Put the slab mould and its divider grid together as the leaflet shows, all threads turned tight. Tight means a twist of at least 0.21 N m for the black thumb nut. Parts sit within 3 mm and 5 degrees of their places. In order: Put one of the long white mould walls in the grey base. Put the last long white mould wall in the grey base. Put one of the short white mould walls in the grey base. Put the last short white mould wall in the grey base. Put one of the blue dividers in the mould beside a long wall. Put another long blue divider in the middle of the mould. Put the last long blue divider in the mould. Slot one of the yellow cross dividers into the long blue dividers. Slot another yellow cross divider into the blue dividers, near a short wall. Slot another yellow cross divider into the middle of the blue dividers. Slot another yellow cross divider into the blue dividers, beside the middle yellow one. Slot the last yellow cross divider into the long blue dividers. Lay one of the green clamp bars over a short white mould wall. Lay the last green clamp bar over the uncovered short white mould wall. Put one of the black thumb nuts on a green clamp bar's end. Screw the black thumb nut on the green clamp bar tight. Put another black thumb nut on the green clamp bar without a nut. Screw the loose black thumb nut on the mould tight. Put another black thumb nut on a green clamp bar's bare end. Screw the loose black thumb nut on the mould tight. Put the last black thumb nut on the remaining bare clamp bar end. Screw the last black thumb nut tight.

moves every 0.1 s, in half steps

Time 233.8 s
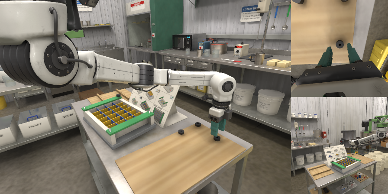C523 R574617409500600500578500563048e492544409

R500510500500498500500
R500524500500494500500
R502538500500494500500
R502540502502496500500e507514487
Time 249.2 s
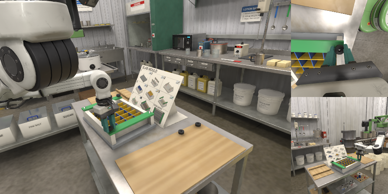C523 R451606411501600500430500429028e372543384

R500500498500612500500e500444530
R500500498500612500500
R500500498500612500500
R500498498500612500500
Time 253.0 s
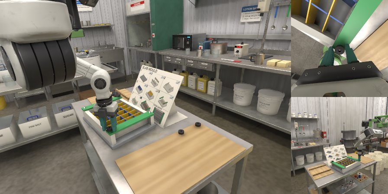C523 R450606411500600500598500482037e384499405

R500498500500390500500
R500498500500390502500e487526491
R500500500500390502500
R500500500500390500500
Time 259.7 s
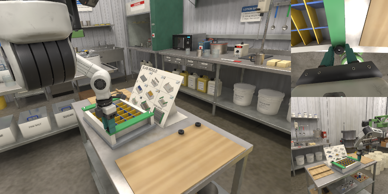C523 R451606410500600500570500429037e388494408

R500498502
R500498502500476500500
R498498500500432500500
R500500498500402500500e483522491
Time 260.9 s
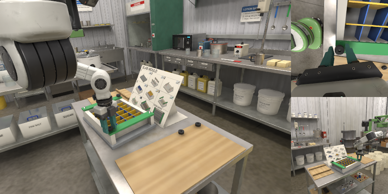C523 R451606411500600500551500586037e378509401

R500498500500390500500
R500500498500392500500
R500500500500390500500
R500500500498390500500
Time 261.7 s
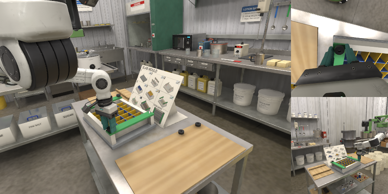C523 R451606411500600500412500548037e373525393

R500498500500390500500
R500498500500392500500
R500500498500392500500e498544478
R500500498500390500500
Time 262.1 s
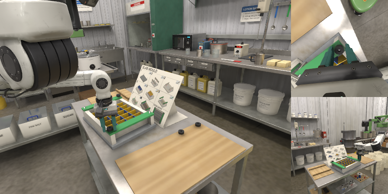C523 R450606411500600500405500470037e372535388

R500500500500390500500
R500500500500390500500
R500500500500390502500e508552477
R500500500500414502500
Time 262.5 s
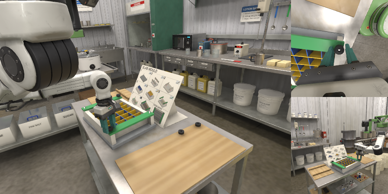C523 R450606411501600500447500415037e373547382

R502500500500458500500
hold
hold
R500500500500500500462
hold
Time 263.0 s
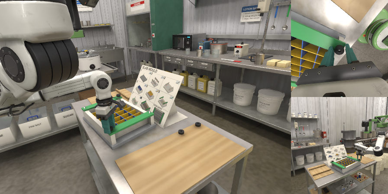C523 R451606411500600500474500404037e373550381

hold
hold
hold
hold
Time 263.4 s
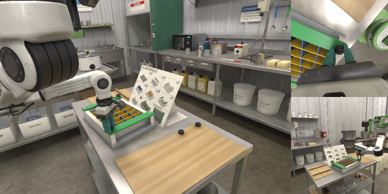C523 R451606411500600500474500404029e373550381

R500498498500524500500
R500498498500568500500
R500498498500598500500e492446527
R500498500500608500500
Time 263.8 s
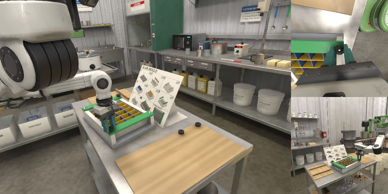C523 R451606411500600500430500429029e372544384

R500498498500610500500
R500498498500612500500e498446526
R500498498500610500500
R500498498500610500500
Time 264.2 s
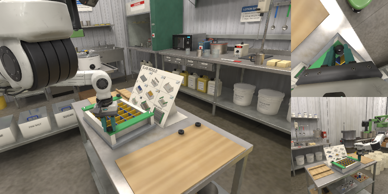C523 R451606411500600500400500501029e372533390

R500498498500610500500e502448524
R500498498500610500500
R500498498500610500500
R500498498500610500500
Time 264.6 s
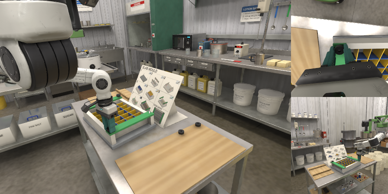C523 R451606411500600500432500573029e374523395

R500498498500610500500e510456519
R500498498500610500500
R500498498500610500500
R500498498500610500500e516454521
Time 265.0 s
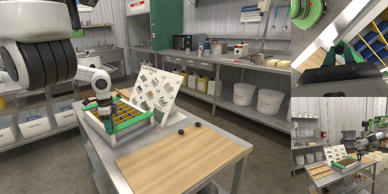C523 R451606411500600500505500600029e376514399

R500498498498610500500
R500498498498610500500
R500498498500610500500
R500498498500610500500
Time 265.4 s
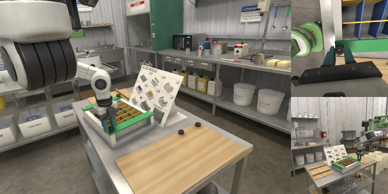C523 R451607411500600500576500565029e380506402

R500498500500610500500
R500498500500610500500
R500498500500610500500
R500498500500610500500e525462516
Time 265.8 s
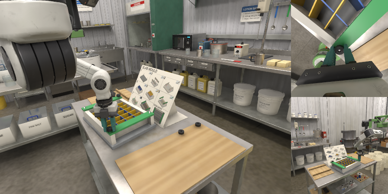C523 R451607411500600500600500491029e383500405

R500498500500610500500
R500498500500610500500
R500498500500586500500
R500498500500544500500
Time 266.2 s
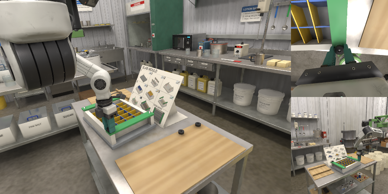C523 R451607411500600500572500430029e388494408

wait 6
R500496500
hold
hold
R500496500500500500510
R500496500500500500509
hold
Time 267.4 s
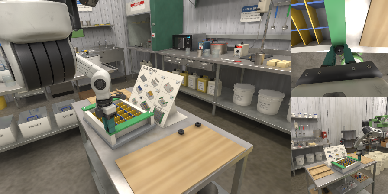C523 R451607411500600500570500429029e388493408

hold
hold
hold
R500500500500476500500
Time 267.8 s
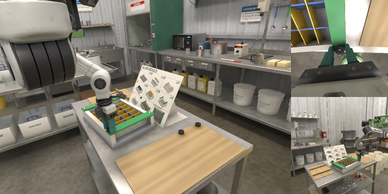C523 R451606411500600500570500429038e388493408

R500500500500436500500
R500500498500406500500
R500500498500394502500
R500500500500392500500
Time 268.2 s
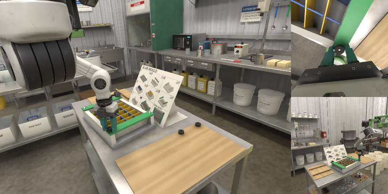C523 R451606411500600500596500471038e385498406

R500500500500392500500e485528489
R500500500500394500500
R500500500500394500500
R500500500500392500500
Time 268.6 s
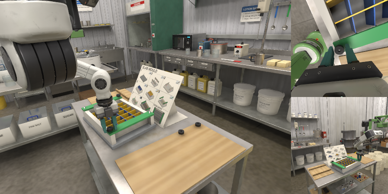C523 R451606411500600500583500556038e381504403

R500500500500392500500e485528487
R500500500500394502500
R500498498500394502500
R500498500500394500500
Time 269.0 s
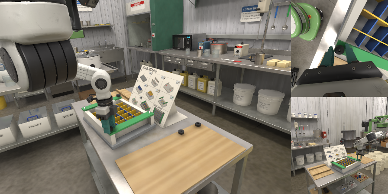C523 R451606411500600500519500598038e378511400

R500500500500392500500
R500500500500392500500
R502500500500394500500
R500500500500394500500e491536483
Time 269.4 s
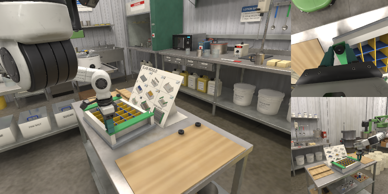C523 R451606411500600500444500583038e374520396

R500500500500392500500
R500500500500392500500
R500500500500394500500
R500500498500394500500e494542478
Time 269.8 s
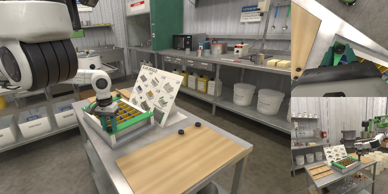C523 R451606411500600500402500519038e372529391

R500500498500392502500
R500500500500392502500
R500498500500394500500
R500498500500418500500e498536480
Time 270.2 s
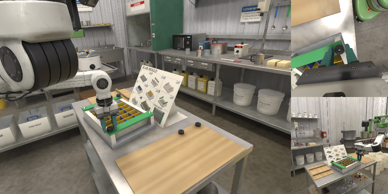C523 R451606411500600500417500444038e372539386

R500500500500458500500
hold
hold
R500500500500500500462
hold
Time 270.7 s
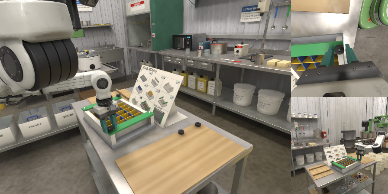C523 R451606411500600500429500430038e372541385

hold
hold
hold
hold
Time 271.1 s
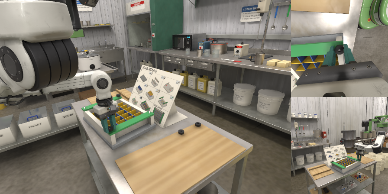C523 R451606411500600500429500430029e372541385

R500498500500524500500
R500498500500566500500
R500498500500594500500e498452524
R500498500500604500500
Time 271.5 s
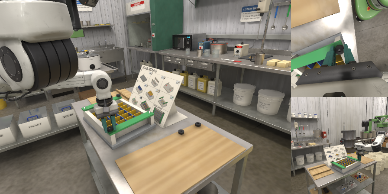C523 R451606411500600500407500463029e372535388

R500498498500606500500
R500498498500606500500e504452522
R500498498500606500500
R500498498500606500500
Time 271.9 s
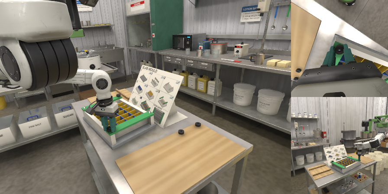C523 R451606411500600500408500539029e373526393

R500498500500606500500
R500498500500606500500e510454521
R500498500500606500500
R500498500500606500500
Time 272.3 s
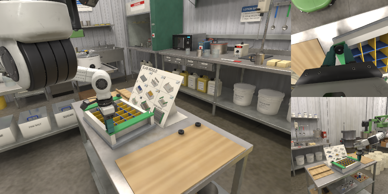C523 R451606411500600500453500588029e375517397

R500498500500606500500
R500498500500606500500
R500498500500606500500e515462517
R500498500500606500500
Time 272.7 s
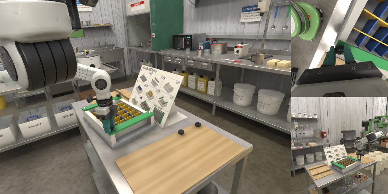C523 R451606411500600500537500593029e378509401

R500498500500606500500
R500498500500606500500
R500498500500606500500
R500498500500606500500
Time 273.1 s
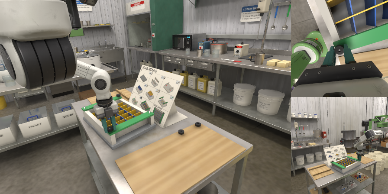C523 R451607411500600500592500540029e382503404

R500498500500606500500
R500498500500606500500
R500498500500606500500e525464514
R500498500500606500500
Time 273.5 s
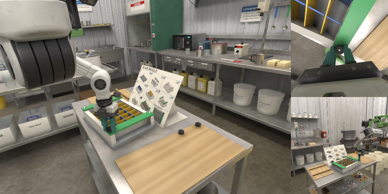C523 R451607411500600500594500465029e386496407

R500498500500584500500
R500498500500544500500
hold
hold
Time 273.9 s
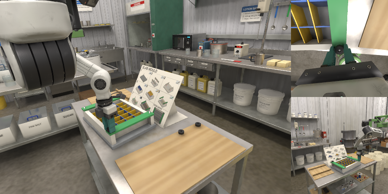C523 R451607411500600500575500433029e388493408

R500498500500518500500
R500498500500530500500
R500498500500524500500
hold
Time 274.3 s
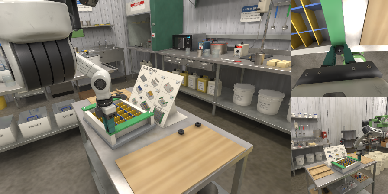C523 R451607411500600500565500424028e389493408

hold
R500500500500516500500
R500500500500530500500
R500500498500524500500
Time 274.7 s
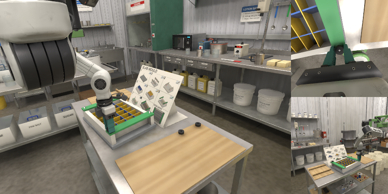C523 R451607411500600500556500417027e390492409

hold
hold
R498498500500500500511
hold
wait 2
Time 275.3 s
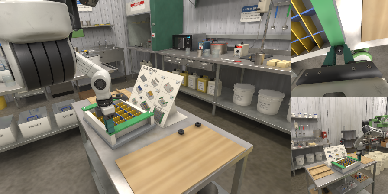C523 R451607411500600500553500415028e390492409

hold
R500500498
R502500498500494500500
R500500500500456500500
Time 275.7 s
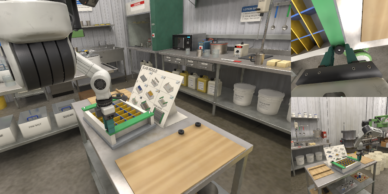C523 R451607411500600500554500416038e390492409

R500500500500416500500
R500500500500398500500
R500498500500394500500e483524489
R500498500500392500500
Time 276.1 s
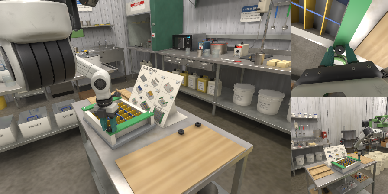C523 R451606411500600500598500478038e386497406

R500500500500392500500
R500500500500394500500
R500500500500400502500
R500500498500436502500
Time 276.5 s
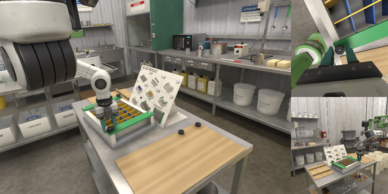C523 R451606411500600500590500543038e382503404

R500500500500476500500e500500500
hold
R500500500500500500462
hold
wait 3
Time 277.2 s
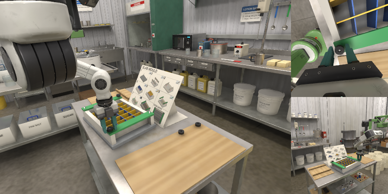C523 R451607411500600500585500553038e382503404

hold
hold
hold
hold
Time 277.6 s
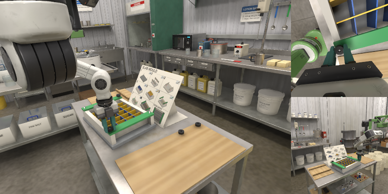C523 R451607411500600500585500553027e382503404

hold
R500498500500506500500
R500498500500532500500
R500498500500556500500
R500498498500546500500
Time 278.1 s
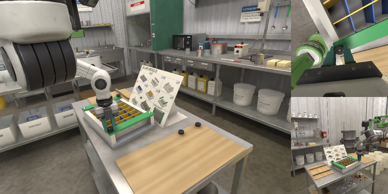C523 R451607411500600500593500536027e382502404

hold
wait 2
R500498498500504500517
hold
hold
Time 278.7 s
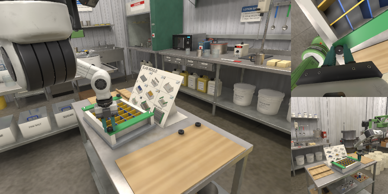C523 R451607411500600500596500529027e383501405

hold
hold
hold
hold
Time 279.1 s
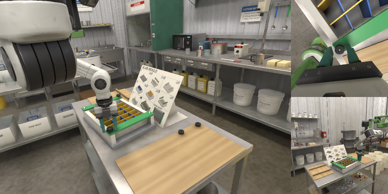C523 R451606411500600500596500527044e383501404

hold
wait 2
R500480500500500500504
R506462501500496500500
R535456509498476500500
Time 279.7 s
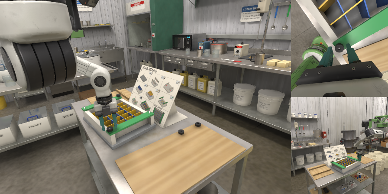C523 R451602411500600500596500528044e383498404

R569464514494452499500
R592478518492438497500
R598492522494432495500e548566542
R602500524494428495500
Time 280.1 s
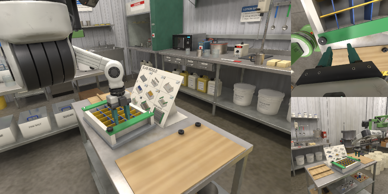C523 R468597415503600496577500564048e392504412

R602500524495428492500e545602528
R602498524495428492500e546604522
R498496502502498500500
hold
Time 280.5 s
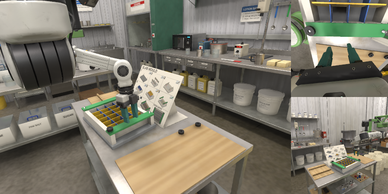C523 R476597417505600495563500578048e396509415

hold
hold
hold
Re498508500
Re489532493
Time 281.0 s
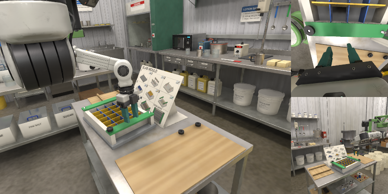C523 R476597417505600495563500578048e396510415

R500500500e483554487
Re481564484
Re487566483
Re488568481
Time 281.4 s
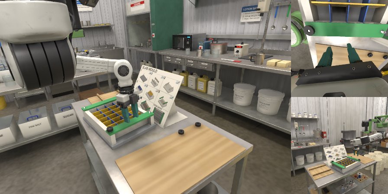C523 R476597417506600495563500578048e392522412

R500500500500500500500e495562482
Re497538488
hold
hold
